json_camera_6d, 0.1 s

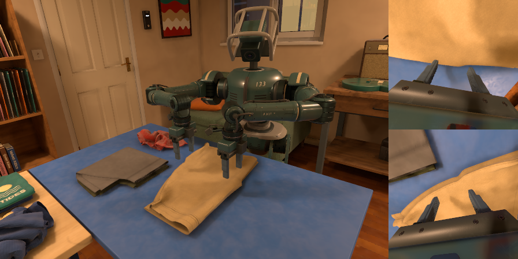R -39 92 992, 6 93 37, 65 -32 69, 71. L 133 138 851, 6 93 37, 66 -32 68, 70. Base. Camera 1311, -6 -93 -37
{"right": {"position": [-0.039, 0.092, 0.992], "rotation": [-0.759, -0.199, 0.621, 0.649, -0.318, 0.691], "gripper": 0.071}, "left": {"position": [0.133, 0.138, 0.851], "rotation": [-0.750, -0.203, 0.629, 0.658, -0.317, 0.682], "gripper": 0.070}, "base": [0.000, 0.000, 0.000]}

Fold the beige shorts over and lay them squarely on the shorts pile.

{"right": {"position": [-0.039, 0.092, 0.992], "rotation": [-0.758, -0.197, 0.622, 0.649, -0.316, 0.691], "gripper": 0.071}, "left": {"position": [0.133, 0.138, 0.851], "rotation": [-0.753, -0.202, 0.627, 0.656, -0.316, 0.685], "gripper": 0.073}, "base": [0.000, 0.000, 0.000]}
